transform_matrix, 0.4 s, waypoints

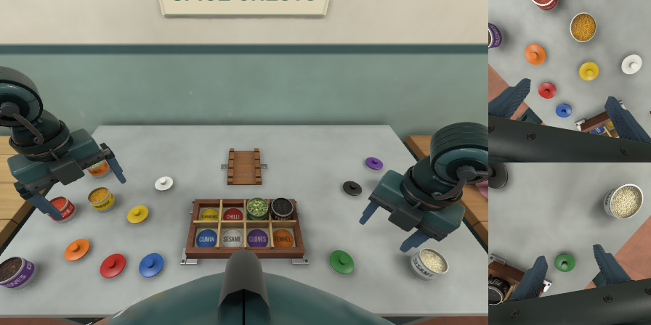R 313 -274 102, 0 1 -100, -70 -71 -1, 68. L 367 301 149, 0 0 -100, 70 -71 0, 110. Base. Head 0 46. Camera 110 0 502, 70 0 -72, 0 -100 0
right matrix: 0.709 -0.705 0.003 0.313 -0.705 -0.709 0.008 -0.274 -0.004 -0.008 -1.000 0.102; gripper: 0.068
left matrix: 0.710 0.704 0.000 0.367 0.704 -0.710 -0.003 0.301 -0.002 0.002 -1.000 0.149; gripper: 0.110
base: 0.000 0.000 0.000
head: -0.001 0.801

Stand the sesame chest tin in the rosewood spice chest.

right matrix: 0.709 -0.706 0.000 0.277 -0.706 -0.709 0.001 -0.379 -0.001 -0.001 -1.000 0.077
left matrix: 0.710 0.704 0.000 0.367 0.704 -0.710 -0.002 0.301 -0.001 0.002 -1.000 0.149
